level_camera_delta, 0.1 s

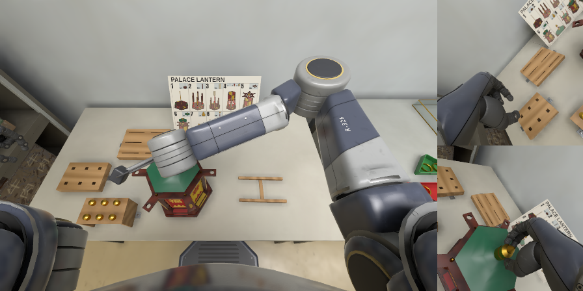R -148 462 241, 0 100 0, -50 0 87, 21, tips 8 28 124, 23 66 125, 6 63 124, -10 43 56, -22 42 51. L -560 417 241, -1 100 0, -26 0 -96, 11, tips 15 -28 125, 15 -66 126, 6 -43 74, -10 -40 66, -21 -39 60. Base. Head 0 57. Camera 751, 0 84 54, 100 0 0

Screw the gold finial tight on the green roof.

R499500498500500500506t502497500i500504500m500504500r500500501l500500500 L500500500500500500499t500500500i500500500m500500500r500500500l500500500 B500500500 E501499
